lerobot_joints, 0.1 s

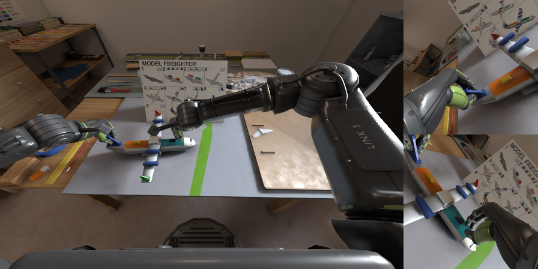R joints 101 9 -108 101 59 -59 78, 459 95 92, -1 0 -100, 89 46 -1, 4, tips 15 37 124, 24 56 125, 6 56 125, -10 41 66, -21 39 59. L joints 81 86 -87 127 50 -61 58, 437 367 105, 8 5 -100, -99 -11 -9, 1, tips 14 -38 124, 23 -53 125, 5 -54 125, -10 -43 56, -22 -42 51. Torso joints 274. Base. Head 0 49. Camera 99 3 531, 65 0 -76, 0 -100 0
{"right_j1.pos": 100.5, "right_j2.pos": 8.7, "right_j3.pos": -107.8, "right_j4.pos": 101.3, "right_j5.pos": 59.5, "right_j6.pos": -59.3, "right_j7.pos": 78.2, "right_grip.pos": 5, "right_thumb_x.pos": 15.1, "right_thumb_y.pos": 36.8, "right_thumb_z.pos": 123.9, "right_index_x.pos": 24.1, "right_index_y.pos": 56.2, "right_index_z.pos": 125.1, "right_middle_x.pos": 6.3, "right_middle_y.pos": 56.2, "right_middle_z.pos": 125.4, "right_ring_x.pos": -9.7, "right_ring_y.pos": 40.5, "right_ring_z.pos": 66.2, "right_little_x.pos": -21.2, "right_little_y.pos": 39.3, "right_little_z.pos": 59.4, "left_j1.pos": 81.1, "left_j2.pos": 86.1, "left_j3.pos": -87.4, "left_j4.pos": 126.7, "left_j5.pos": 49.6, "left_j6.pos": -60.7, "left_j7.pos": 57.8, "left_grip.pos": 1, "left_thumb_x.pos": 14.2, "left_thumb_y.pos": -38.1, "left_thumb_z.pos": 123.7, "left_index_x.pos": 23.3, "left_index_y.pos": -53.4, "left_index_z.pos": 125.1, "left_middle_x.pos": 5.0, "left_middle_y.pos": -54.1, "left_middle_z.pos": 125.0, "left_ring_x.pos": -10.1, "left_ring_y.pos": -42.6, "left_ring_z.pos": 56.0, "left_little_x.pos": -21.7, "left_little_y.pos": -42.1, "left_little_z.pos": 50.8, "t1.pos": 273.6, "forward.pos": 0.0, "left.pos": 0.0, "turn_left.pos": 0.0, "pan.pos": -0.1, "tilt.pos": 49.3}

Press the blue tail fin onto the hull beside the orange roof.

{"right_j1.pos": 100.5, "right_j2.pos": 8.8, "right_j3.pos": -107.8, "right_j4.pos": 101.3, "right_j5.pos": 59.4, "right_j6.pos": -59.2, "right_j7.pos": 78.2, "right_grip.pos": 5, "right_thumb_x.pos": 15.2, "right_thumb_y.pos": 37.3, "right_thumb_z.pos": 124.0, "right_index_x.pos": 24.1, "right_index_y.pos": 56.3, "right_index_z.pos": 125.1, "right_middle_x.pos": 6.4, "right_middle_y.pos": 55.8, "right_middle_z.pos": 125.1, "right_ring_x.pos": -9.8, "right_ring_y.pos": 40.5, "right_ring_z.pos": 66.3, "right_little_x.pos": -20.9, "right_little_y.pos": 38.7, "right_little_z.pos": 59.1, "left_j1.pos": 81.2, "left_j2.pos": 86.0, "left_j3.pos": -87.3, "left_j4.pos": 126.9, "left_j5.pos": 49.7, "left_j6.pos": -61.0, "left_j7.pos": 57.8, "left_grip.pos": 5, "left_thumb_x.pos": 14.2, "left_thumb_y.pos": -35.1, "left_thumb_z.pos": 123.7, "left_index_x.pos": 22.3, "left_index_y.pos": -56.4, "left_index_z.pos": 125.0, "left_middle_x.pos": 5.0, "left_middle_y.pos": -57.1, "left_middle_z.pos": 125.0, "left_ring_x.pos": -10.6, "left_ring_y.pos": -42.1, "left_ring_z.pos": 56.5, "left_little_x.pos": -21.0, "left_little_y.pos": -41.7, "left_little_z.pos": 51.1, "t1.pos": 273.7, "forward.pos": 0.0, "left.pos": 0.0, "turn_left.pos": 0.0, "pan.pos": -0.1, "tilt.pos": 49.3}
